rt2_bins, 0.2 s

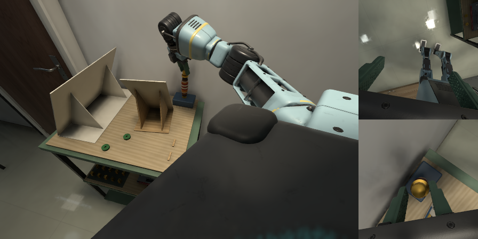R 564 -559 212, -8 -34 -94, -98 22 0, 36. L 261 240 388, 0 0 -100, 0 -100 0, 110. Base. Head -46 46. Camera 115 -58 556, 49 -50 -71, -72 -70 0

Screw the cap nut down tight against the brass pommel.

0 128 128 128 128 128 219 171 128 128 128 128 128 128 0 128 128 128 128 128
